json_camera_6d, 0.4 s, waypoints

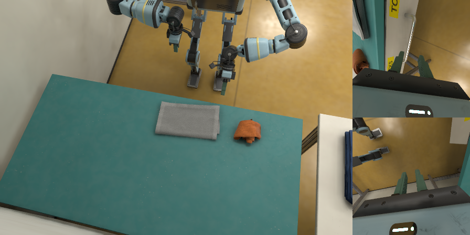R 2 -367 1479, 3 46 89, -21 87 -45, 22. L 253 -139 1514, -11 90 41, 19 -39 90, 38. Base. Camera 2106, -4 -42 -91
{"right": {"position": [0.002, -0.367, 1.479], "rotation": [0.977, 0.178, -0.120, -0.213, 0.870, -0.446], "gripper": 0.022}, "left": {"position": [0.253, -0.139, 1.514], "rotation": [-0.975, -0.182, 0.129, 0.192, -0.388, 0.902], "gripper": 0.038}, "base": [0.000, 0.000, 0.000]}

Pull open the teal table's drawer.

{"right": {"position": [0.002, -0.366, 1.479], "rotation": [0.977, 0.178, -0.121, -0.213, 0.870, -0.445], "gripper": 0.022}, "left": {"position": [0.232, -0.050, 1.546], "rotation": [-0.975, -0.183, 0.128, 0.177, -0.284, 0.942], "gripper": 0.041}, "base": [0.000, 0.000, 0.000]}
